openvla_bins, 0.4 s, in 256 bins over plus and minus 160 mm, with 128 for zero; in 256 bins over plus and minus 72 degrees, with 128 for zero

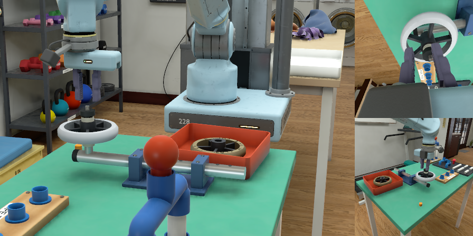R -189 -48 1167, -1 96 26, 97 8 -25, 25. Camera 1198, 1 -97 -26

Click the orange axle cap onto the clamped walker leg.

123 136 162 129 48 106 89
